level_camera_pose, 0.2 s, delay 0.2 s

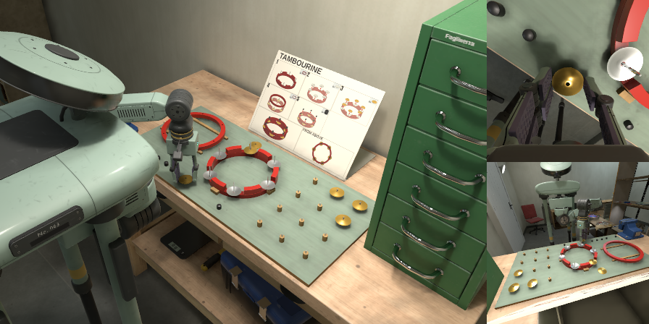R -164 880 1060, 0 100 0, 100 0 -9, 42. Base. Camera 929, 1 62 79, 100 -1 0
R459720515500600500600500491042 B500500500

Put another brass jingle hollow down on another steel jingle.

R464711513500600501598500519039
